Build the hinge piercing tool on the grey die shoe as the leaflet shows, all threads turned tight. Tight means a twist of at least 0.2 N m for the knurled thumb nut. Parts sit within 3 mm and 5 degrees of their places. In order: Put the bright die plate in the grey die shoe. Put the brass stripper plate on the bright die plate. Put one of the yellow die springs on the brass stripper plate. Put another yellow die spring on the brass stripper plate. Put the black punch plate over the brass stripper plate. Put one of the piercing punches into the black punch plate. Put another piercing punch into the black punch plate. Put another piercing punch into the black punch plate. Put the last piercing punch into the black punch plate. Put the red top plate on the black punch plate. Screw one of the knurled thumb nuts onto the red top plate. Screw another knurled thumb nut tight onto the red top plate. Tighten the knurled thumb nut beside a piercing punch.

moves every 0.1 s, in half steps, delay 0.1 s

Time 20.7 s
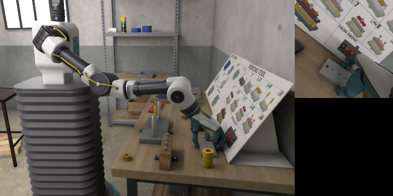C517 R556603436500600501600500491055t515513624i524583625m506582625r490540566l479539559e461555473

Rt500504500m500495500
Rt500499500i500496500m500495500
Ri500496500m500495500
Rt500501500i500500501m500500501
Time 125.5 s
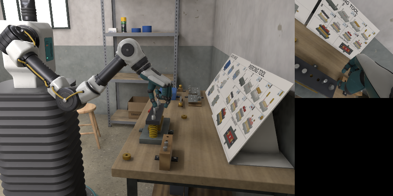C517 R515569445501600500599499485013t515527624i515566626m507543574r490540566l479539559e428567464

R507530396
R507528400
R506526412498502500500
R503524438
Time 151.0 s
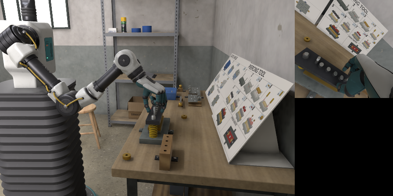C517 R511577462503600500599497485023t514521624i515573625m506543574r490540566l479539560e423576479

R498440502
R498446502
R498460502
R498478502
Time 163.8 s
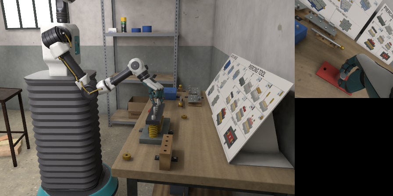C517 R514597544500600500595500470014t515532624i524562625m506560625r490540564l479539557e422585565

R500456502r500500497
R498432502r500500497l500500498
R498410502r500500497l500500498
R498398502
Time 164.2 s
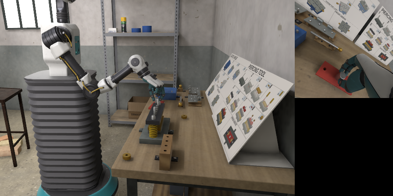C517 R514590544500600500595500470013t515533624i524562625m506559625r490540560l479539554e425583566

R500398502r500501498l500501498
R498408502
R498426502
R498446502i498487495r499501499l500501499
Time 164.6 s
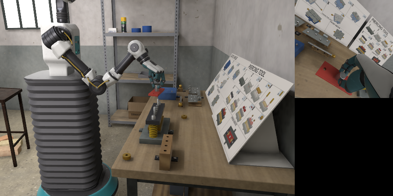C517 R514572544500600500595500470013t515533624i524562626m506559625r490540558l479540552e434576566

R498466504
R498480504
Rr500502499l500501499
hold
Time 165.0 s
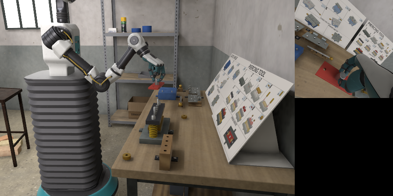C517 R514565544500600500595500470013t515533624i524562625m506559625r490541557l478541551e438573566

hold
B501496497
B502486490
R498494498 B504471479
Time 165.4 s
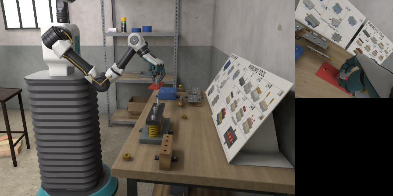C517 R514565544500600500595500470013t515533624i524562625m506559625r490543556l478542551e438573565

B506458470
B507450465
B507451466
R498492504500500500500 B506457470
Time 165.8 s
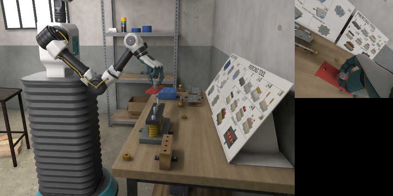C517 R511565518500600500593500463013t515533624i524562625m506559625r490543556l478542551e436573544

R497488514 B504469477
B502484488
hold
hold
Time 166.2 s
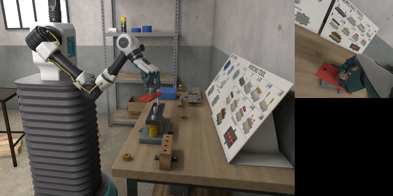C517 R506565494500600500590500456013t515533624i524562625m506559625r490543556l478542551e434573529

hold
hold
hold
hold
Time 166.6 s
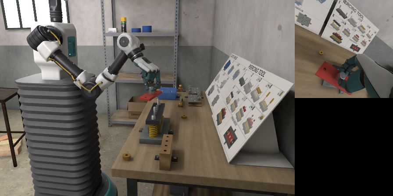C517 R507565497500600500590500457013t515533624i524562625m506559625r490543556l478542551e434573528

Ri497486495m500492497
hold
hold
hold
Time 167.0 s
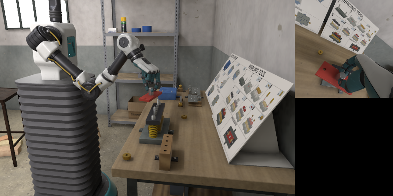C517 R506565495500600500590500456013t515533624i524562625m506559625r490543556l478542551e434573528

R498480498
R499470492500498500500
R504468472500490500500
R508476451500482500500
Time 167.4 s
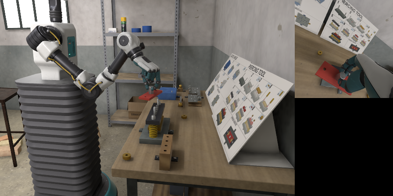C517 R506563495500600500590500457013t515533624i524562625m506559625r490543556l478542551e435572527

R514484427500474498500
R515492419500472498500
R515496425500472498500
R511496441500476498500
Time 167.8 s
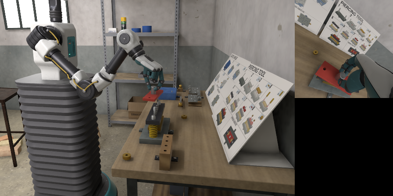C517 R509561482500600500596500472013t515532624i524562625m506559625r490543556l478542551e434569508

R507496461500482498500
R504496474500490498500
R501494488
R498492498500498500500
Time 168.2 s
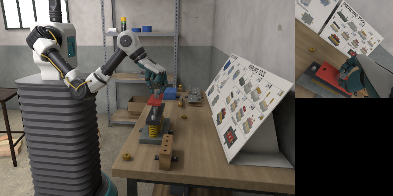C517 R512562472500600500599500485013t515532624i524562625m506559625r490543556l478542551e432565497

hold
hold
hold
R498494502498502496500
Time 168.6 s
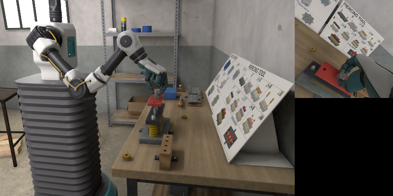C517 R512562471500600501599500486013t515532624i524562625m506559625r490543556l478542551e432565496

R496498502497502494500
R496500502497500494500
R498502504t501522492m501493497
R500500504
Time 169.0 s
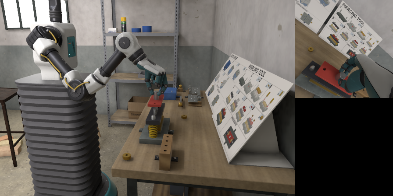C517 R512563471503600499599497485013t515532624i524562625m506559625r490543556l478542551e430567496

R498502504
R498502502
R498504502
R498504502
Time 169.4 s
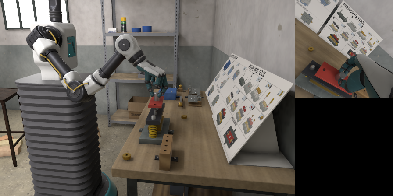C517 R512565471504600499599496485013t515532624i524562625m507559625r490543556l478542551e429568496

R496506502
R496508502
R498512500
R498514500
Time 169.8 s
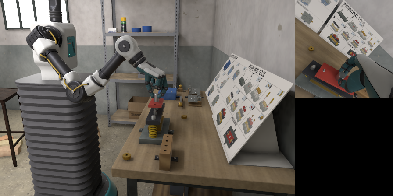C517 R512566471504600499599496485013t515533624i524562625m507559625r490543556l478542551e428568496

R496514498
R496490498
hold
hold
